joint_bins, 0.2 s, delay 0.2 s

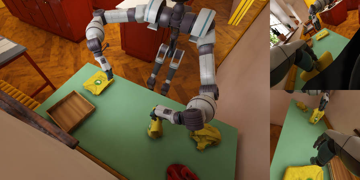R joints 71 73 -50 115 96 -60 -26, 610 -310 189, 1 1 -100, 50 87 1, 41, tips 21 27 153, 30 89 154, 6 89 154. L joints 72 29 -22 82 86 -99 -56, 766 181 225, 0 -17 -99, -1 99 -17, 0, tips 22 -45 154, 30 -65 155, 5 -62 154. Torso joints 485. Base. Camera 1123 200 974, -51 -26 -82, -49 87 2

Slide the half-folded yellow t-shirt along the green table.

127 129 128 128 129 128 127 89 128 128 128 128 128 128 128 128 128 128 128 129 131 128 130 133 0 128 128 128 128 128 128 128 128 128 128 128 128 128
